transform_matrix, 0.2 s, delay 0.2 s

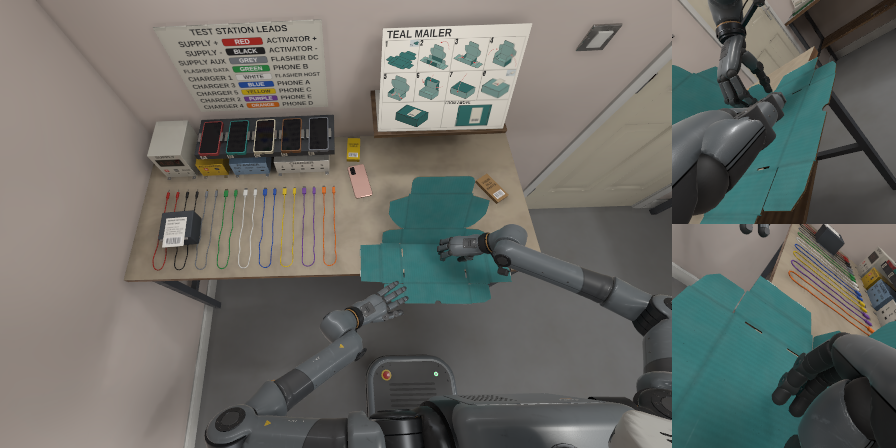R 523 -70 882, 3 3 -100, 21 98 4, 40, tips 17 19 124, 26 74 125, 6 75 124, -15 76 121. L 349 193 886, 13 -21 -97, -50 83 -25, 27, tips 58 -103 74, 33 -140 100, 6 -153 102, -22 -144 97. Base. Camera 191 300 1940, 41 2 -91, -2 -100 -3
right matrix: -0.978 0.209 0.027 0.523 0.210 0.977 0.034 -0.070 -0.019 0.039 -0.999 0.882; gripper: 0.040; thumb: 0.017 0.019 0.124; index: 0.026 0.074 0.125; middle: 0.006 0.075 0.124; ring: -0.015 0.076 0.121
left matrix: -0.855 -0.502 0.131 0.349 -0.519 0.828 -0.213 0.193 -0.001 -0.250 -0.968 0.886; gripper: 0.027; thumb: 0.058 -0.103 0.074; index: 0.033 -0.140 0.100; middle: 0.006 -0.153 0.102; ring: -0.022 -0.144 0.097
base: 0.000 0.000 0.000

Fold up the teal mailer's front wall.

right matrix: -0.985 0.170 0.021 0.530 0.170 0.985 0.017 -0.068 -0.017 0.021 -1.000 0.873; thumb: 0.017 0.018 0.124; index: 0.026 0.075 0.125; middle: 0.006 0.075 0.125
left matrix: -0.835 -0.536 0.125 0.307 -0.551 0.812 -0.192 0.152 0.001 -0.229 -0.973 0.870; index: 0.033 -0.143 0.096
